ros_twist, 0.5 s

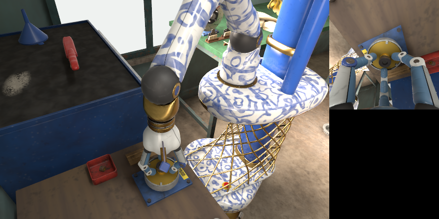R 501 294 865, -1 -1 -100, 68 -74 0, 40, tips 0 -28 146, 25 14 146, -24 14 146. Camera 634 645 1366, -29 -71 -64, -93 37 0

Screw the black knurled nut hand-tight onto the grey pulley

twist: {linear: {x: 0.001, y: 0.000, z: 0.000}, angular: {x: 0.00, y: 0.00, z: 0.00}}
gripper: {position: 0.025}
thumb: {thumb_x: 0.000, thumb_y: 0.014, thumb_z: 0.000}
index: {index_x: -0.013, index_y: -0.007, index_z: 0.000}
middle: {middle_x: 0.013, middle_y: -0.007, middle_z: 0.000}
